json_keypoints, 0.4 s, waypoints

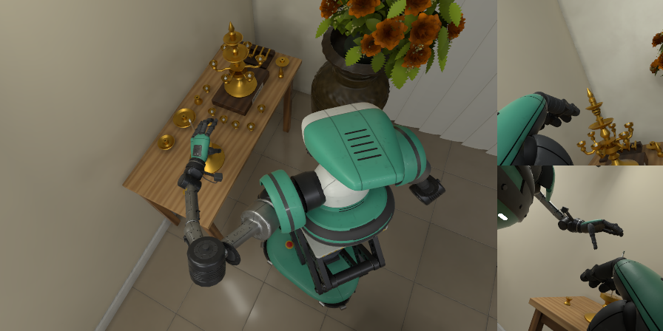R 249 -59 881, -20 78 -59, 24 62 74, 96, tips 15 -12 123, 21 106 124, 4 106 125, -13 107 122, -28 104 102. L 409 313 1064, 54 -58 -60, -63 19 -75, 96, tips 15 12 123, 21 -106 124, 4 -106 125, -13 -107 122, -28 -104 102. Base. Camera -230 341 2022, 44 -9 -89, -36 -93 -9
{"right": {"points": [273.4, -152.7, 951.5, 235.3, -95.0, 837.6, 263.0, -22.8, 923.9], "thumb": [14.9, -12.0, 123.1], "index": [21.1, 105.7, 124.2], "middle": [4.0, 106.3, 125.3], "ring": [-12.5, 106.7, 121.6], "little": [-28.1, 104.4, 102.2]}, "left": {"points": [343.6, 382.5, 1136.0, 372.4, 323.8, 1019.9, 445.6, 301.7, 1107.1], "thumb": [15.1, 12.0, 123.1], "index": [21.1, -105.7, 124.2], "middle": [4.0, -106.2, 125.3], "ring": [-12.5, -106.9, 121.5], "little": [-28.1, -104.4, 102.2]}, "base": [0.0, 0.0, 0.000]}

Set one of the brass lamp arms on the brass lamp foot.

{"left": {"points": [343.4, 382.5, 1136.1, 372.3, 323.7, 1020.0, 445.4, 301.7, 1107.3]}, "base": [0.0, 0.0, -0.244]}
